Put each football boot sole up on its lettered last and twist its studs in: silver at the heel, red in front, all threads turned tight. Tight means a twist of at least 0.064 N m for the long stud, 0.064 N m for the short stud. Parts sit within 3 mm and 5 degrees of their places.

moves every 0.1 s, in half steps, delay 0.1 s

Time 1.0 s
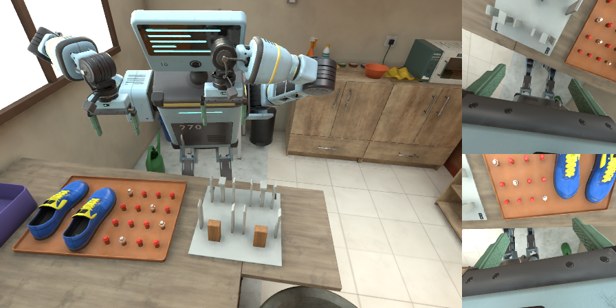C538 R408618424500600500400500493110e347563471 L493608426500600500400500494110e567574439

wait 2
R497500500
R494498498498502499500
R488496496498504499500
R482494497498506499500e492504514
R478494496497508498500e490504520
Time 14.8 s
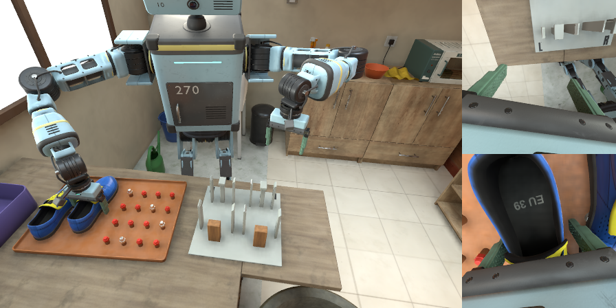C538 R373689401500600500401500511097e338590453 L545629422500600500410501544106e604574473

R500500500500500500460
R500500500500500500460
R499500502500500500490
R499500502500500500490
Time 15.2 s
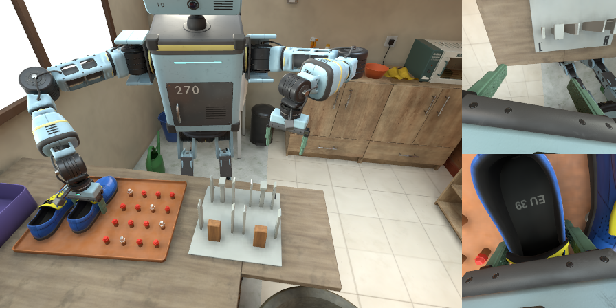C538 R373689401501600500401501511080e338590453 L545629422500600500410500544106e604574473

R500500500500500500490
hold
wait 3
R503466500 L488496496500506507500
R510434500501502498500 L472490491498510516500
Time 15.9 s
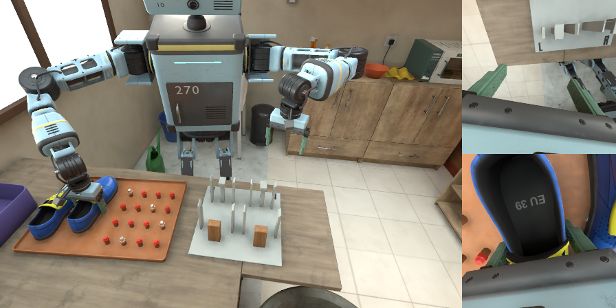C538 R373686402500600500401500511080e337589454 L544629422498600500411499546106e603574473

R527420498501512488500 L461486489498514523500
R543424499504520478500 L457486488496518525500e498498496
R550426500505524474500 L452484487495518526500e498498496
R554426501506526472500 L451482486495516526500
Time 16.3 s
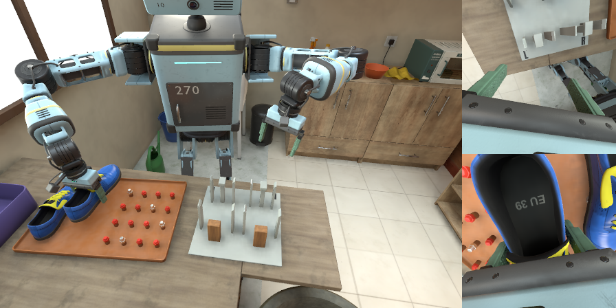C538 R383667401517599501405516527080e333584459 L533625419477597498420482558106e603574472

R556426499507524470500 L452482487494516528500
R557428500509524472500 L452486487492518527500
R560428500510524473500 L452484487491516526500
R563432499510522473500e500486500 L452484487490516527500
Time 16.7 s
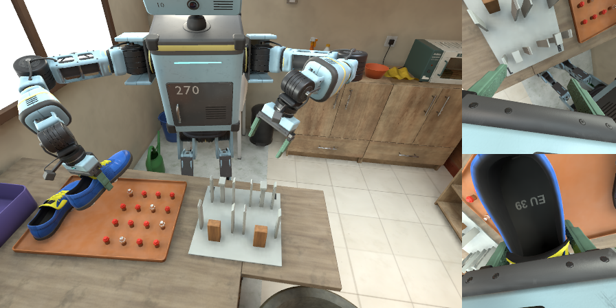C538 R394653402535594502415531543080e332582461 L524622416461592497431473567106e602576470

R564438501511522471500e502486497 L452486487490516527500
R566444499513522472500 L452488487490516527500
R558454499513520472500 L454486488490514527500
R552464501516520472500 L457488488488514526500
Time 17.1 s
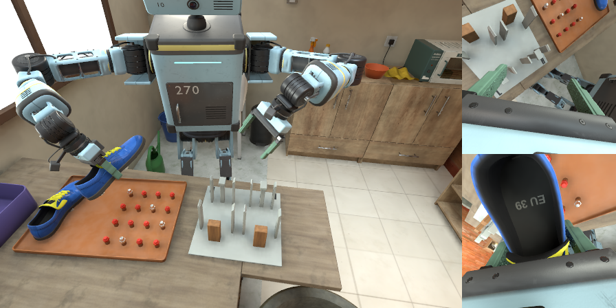C538 R409640402557582504434543561080e333580460 L512618413440580496449465578106e601579468

R547470500516520472500 L457488488485514526500
R547472500516520472500 L457490491485512526500e496516495
R549472501519518472500 L459490492485512526500e496516495
R549474501520516473500 L460490490485512526500
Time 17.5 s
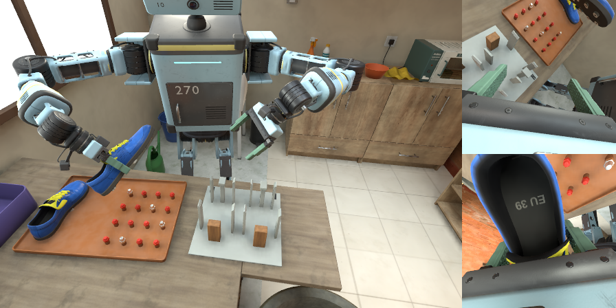C538 R420634402573568505453545576080e333582459 L502616411425566495464466587106e600583467

R550478500520516473500 L460492490485512526500
R553478499520516473500 L458490489484510528500
R552478501522514474500 L457490491482508527500
R552478501522514474500 L459492492482508527500
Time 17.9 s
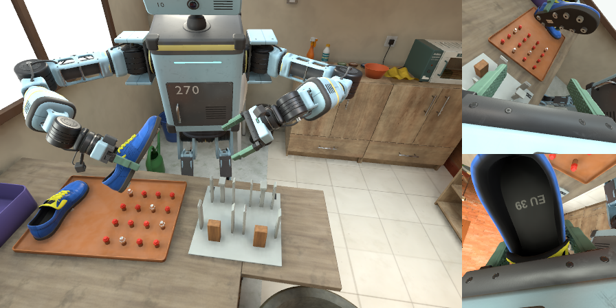C538 R430629402585553506469540586080e335585457 L494614409414551494476470592106e599590464

R552478501523512472500 L460492490482508527500
R552480501523510472500e512538487 L460492490481508526500
R550480500525510474500e513548490 L462492491481506526500
R552478501525508474500e516552489 L460492493481506526500
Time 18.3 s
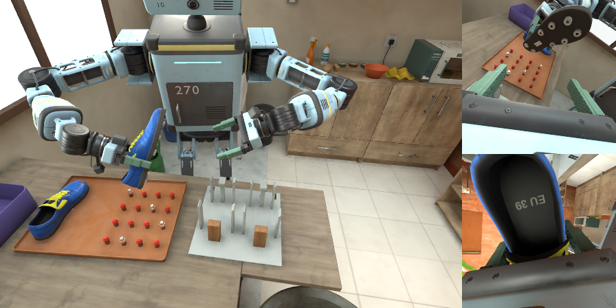C538 R442625402594534506484527595080e338593454 L486612407405532494487480597106e595599462

R552476501525506474500e520554490 L460490490481504526500
R550478500526506472500e522558491 L460490490482504527500
R549480501526506472500e525562494 L462492491481504526500
R546482502525504474500e528562493 L463494493482502524500
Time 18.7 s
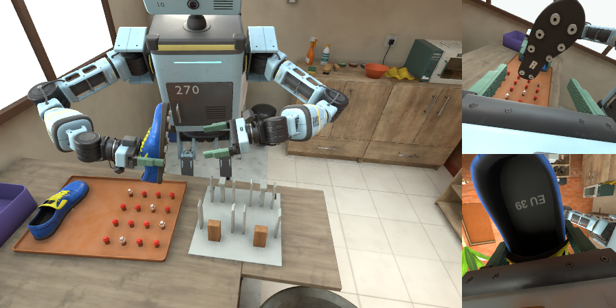C538 R453620402599512507492510599080e343606451 L477610405401512494493493599106e589612459

R537480500520502480500e525548496 L472490494486500519500
R527488500515500486500e520534497 L481496496490500513500
R514492501506500492500 L491496498494500508500
L497502500
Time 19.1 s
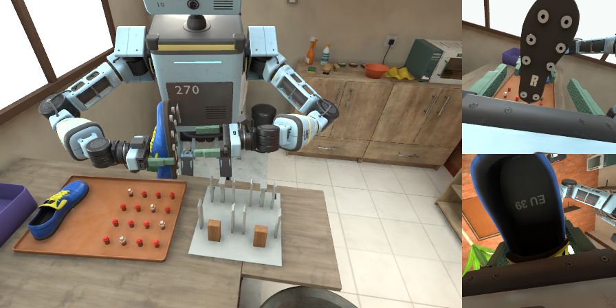C538 R459617402600500507493500600080e347613451 L473609403400500494494500600106e584619459

L499500502
hold
hold
hold
L472496497497500500500
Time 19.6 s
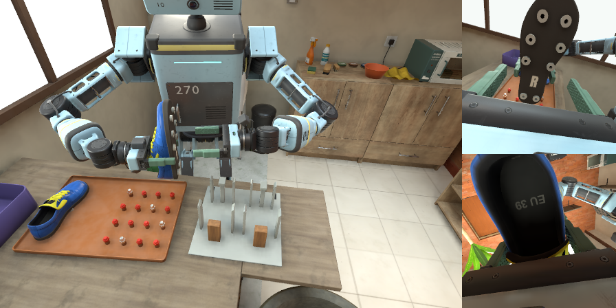C538 R459617402600500507493500600080e347613451 L472609403400500494494500600106e584619459

L446494495495502504500e465502469
L438494493
L439498495497500500500
L445498497
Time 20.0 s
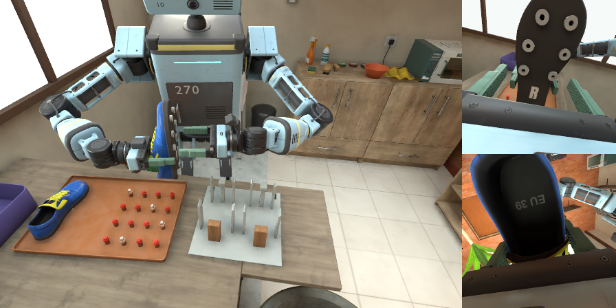C538 R459617402600500507493500600080e347613451 L458608402400498495495503600106e575620452

L454498498
L474498498
hold
L500500500
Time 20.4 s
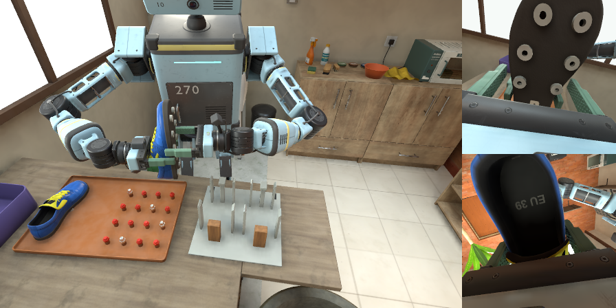C538 R459617402600500507493500600080e347613451 L453608402400498495495503600106e571620449

L502500501500500500460
L499500502500500500460
L500500500500500500460
L500500500500500500460
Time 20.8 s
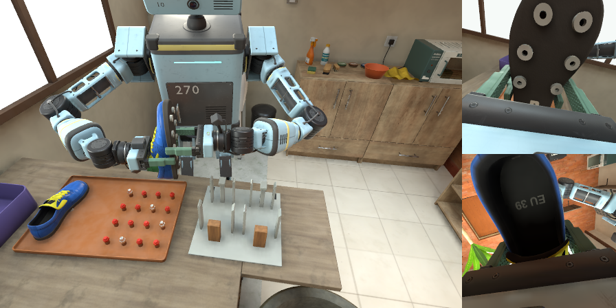C538 R459617402600500507493500600080e347613451 L453608402400498494494503600088e571620449

L502500501500500500490
L500500503500500500490
L499500502500500500490
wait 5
R500500500500502500522
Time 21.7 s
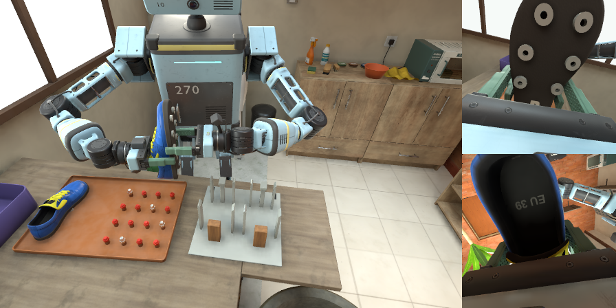C538 R459617402600500507493500600080e347613451 L453608402400498494494503600088e571620449

hold
hold
L501498498
R483500500 L518498499
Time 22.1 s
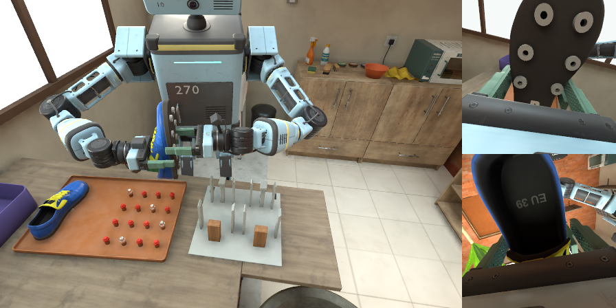C538 R459617402600500506494501600102e347613451 L453608402400499494494503600088e571620449

R452500497e482510527 L549500501e533498522
R428502496499500502496e475516541 L562502501505500496500
R418506499494498508500e472512544 L555506496512500491500
R422510501486498515500e474506538 L538508493518500483500
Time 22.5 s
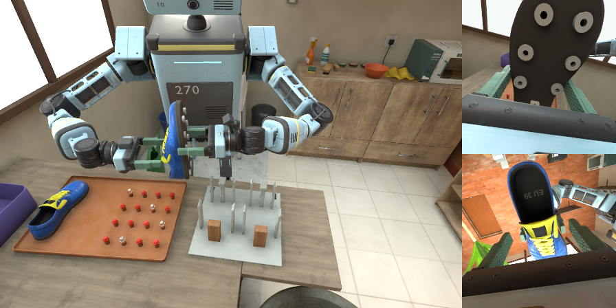C538 R445618402600503507493503600098e342615458 L464609402400502494494499600088e579617453

R430514503480498520500e476494532 L522508494522498477500
R438516503475496524500 L514508495524496475500
R441514506474494525500 L514506495524496475500
R441516506474494525500 L515510496526494475500
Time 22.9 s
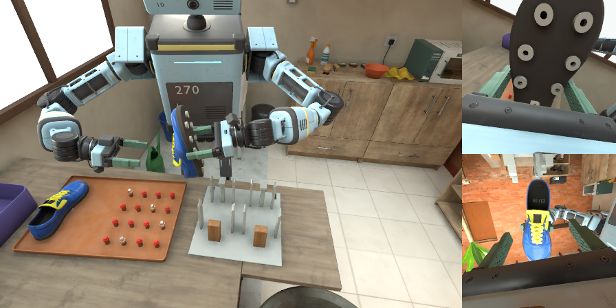C538 R430621402597521507489519598098e336611465 L468611401403522494490482598088e583603451

R439514505474492525500 L515506494525494474500
R439514505475492526500 L514508495524494475500
R439516505476490525500 L514508495524490475500
R438516506476488525500 L514508495522490474500
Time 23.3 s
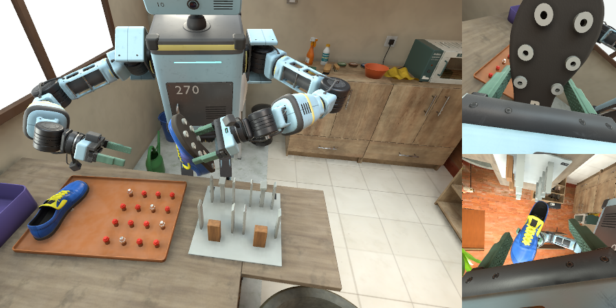C538 R417625403591541506478535591098e331605469 L471613400409542495479467592088e584589448

R438514506478488526500 L514506495522490474500e491438488
R439514505478488526500 L515508494522488474500e487440490
R439514505478486526500 L516508492521486476500e486446492
R436514505478484526500 L515508494519486474500
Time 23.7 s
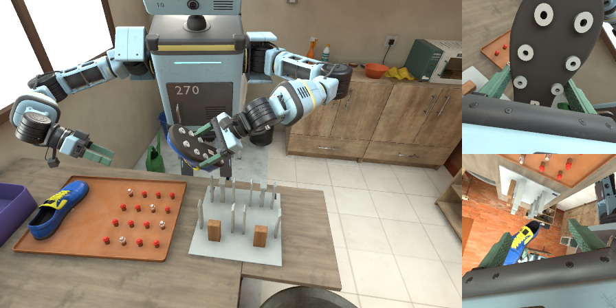C538 R403628404580559505462544581098e328599472 L474615398420559495464458583088e581576446

R436516505481484526500 L514514495519484474500
R436514505481484526500 L515508494519484474500
R438518506481482526500 L515510494519484474500
R439520505482480527500 L515512494516482475500
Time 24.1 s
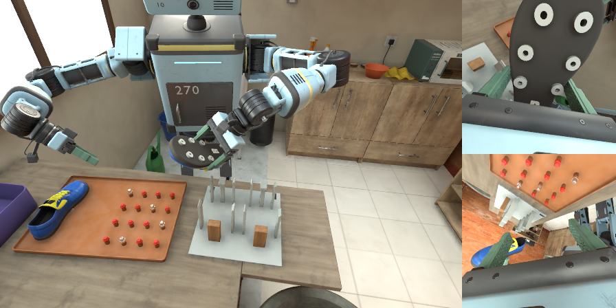C538 R389632406567574504444547568098e326596476 L478618397434575497445455571088e576567444

R439520505482480527500 L515514496515480474500
R441524506485480526500 L515514496515480474500e468458493
R442528507487478528500 L514514495514480475500e462458491
R442530504488478526500 L515516494512480474500e462464491
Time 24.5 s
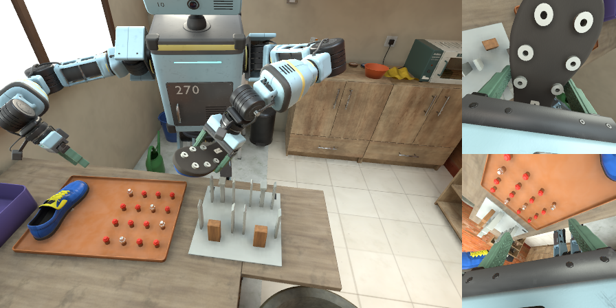C538 R376637407549587503425541552098e325593478 L481621396451587497427461556088e569558442

R442532504488478526500 L516520495512480474500
R442534504488478526500 L518518493510478473500
R446538505490476527500 L519520494510478473500
R446540505492476527500 L515522496509478474500
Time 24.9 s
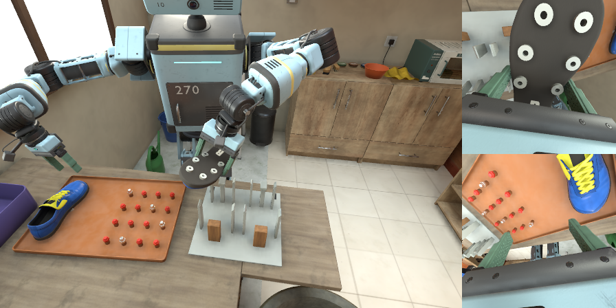C538 R363645407530595502410528534098e325592480 L485626395470595499412473539088e560553440

R446538505492476527500 L515524496506476475500
R446538505492476527500 L516524495505476474500
R446540505495476526500 L516524495505478474500e447484491
R452536504498478523500 L514522495504480475500e453488493
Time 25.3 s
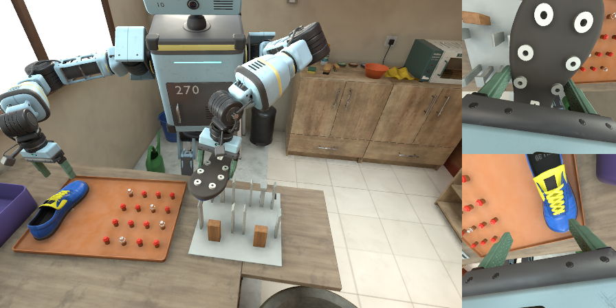C538 R351654408510599501402510515098e324593481 L488632394490600500403490521088e550549438

R463528503498482519500 L510518497502484481500e469500492
R476518502498488513500 L508512499501490488500e485506494
Le494502498
hold
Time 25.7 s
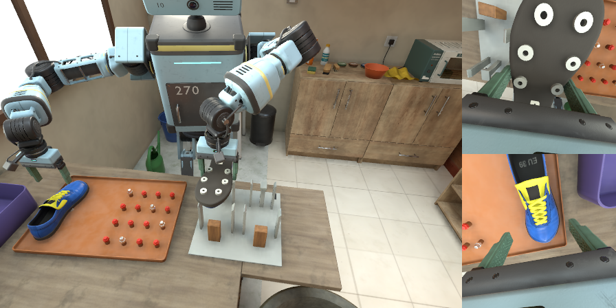C538 R346658408500600500400500506098e324593482 L490635393500600500401500513088e546549436

L499500502500500500500
hold
hold
hold
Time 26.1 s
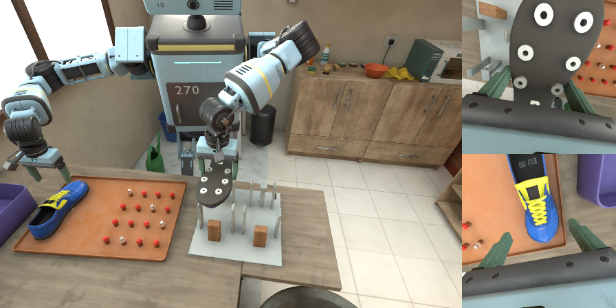C538 R346658408500600500400500506098e324593482 L490635393500600500401500513088e546549436

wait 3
R498526479 L498522503
R495554456500498500500 L495550504
R495574444502496501500 L497568500e504552481
R493580442502494501500e533548445 L498568499e506556482
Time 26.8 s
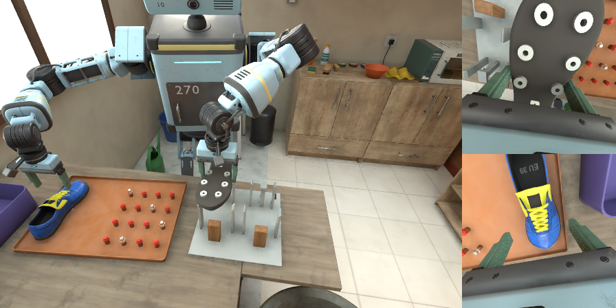C538 R345668400500600500400500505098e328601474 L489644394500600500401500513088e545556434

R496574462500496500500 L502566501e498546486
R498562483 L502556501e498542489
R498554499 L500544503e504540491
R499540502 L499530502e505530494
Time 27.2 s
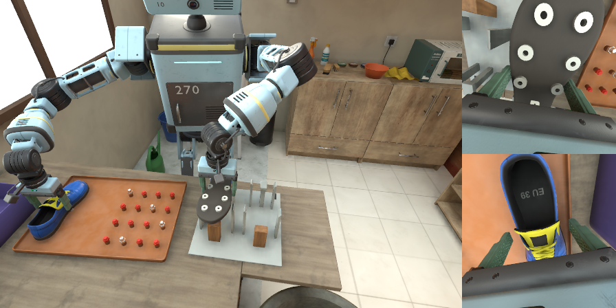C538 R344681395500600501400500503098e333608468 L489656394500600500401500513088e546566431

R499522502 L500524500
L500522500
L500512500
L500504500
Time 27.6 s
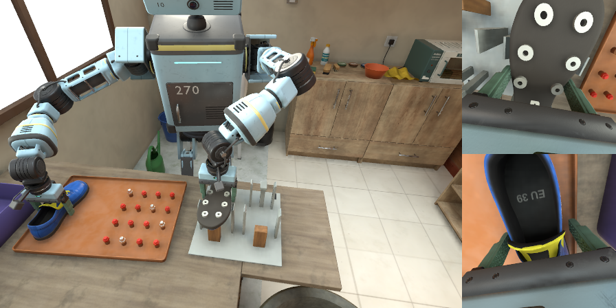C538 R344685395500600500400500503098e333609468 L489662393500600500401500513088e546570430

hold
R500500500500500500460
R500500500500500500460
R500500500500500500460
